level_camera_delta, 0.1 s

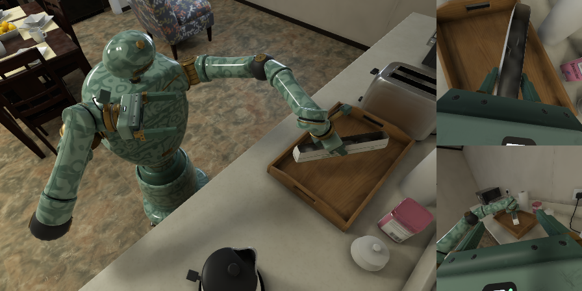R -142 427 436, 99 7 12, 12 1 -99, 110. L 361 681 503, 63 77 9, 16 -1 -99, 47. Camera 796, -5 79 61, 100 6 0

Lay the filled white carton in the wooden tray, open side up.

R500500500 L530516517499492499497
